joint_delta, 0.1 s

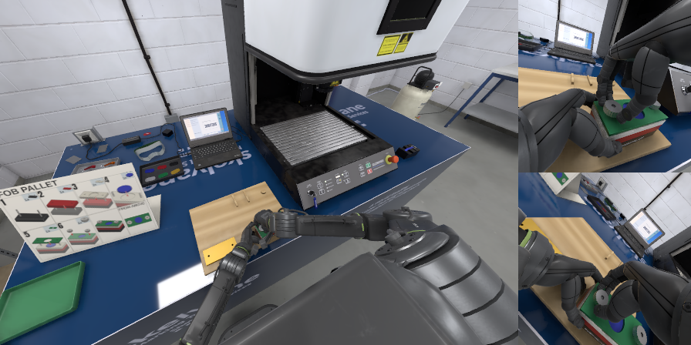R joints 13 53 -56 123 7 -60 60, 389 -178 82, 0 0 -100, 99 17 0, 20, tips 9 22 104, 21 54 105, 5 56 105, -8 34 48, -18 34 43. L joints 3 -1 -49 77 0 -16 70, 390 -182 40, 0 -84 -55, -100 0 0, 54, tips 13 -7 104, 20 -74 105, 5 -73 105, -9 -36 47, -19 -35 43. Torso joints 913. Base. Head -26 47. Camera 125 -37 723, 61 -30 -73, -44 -90 0

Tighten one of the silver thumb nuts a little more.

R524525480492549563427504t500498500i500503500m500502500r500500500l500500500 L500502499502501500500483t503458487i498524496m500523494r500501501l500500500
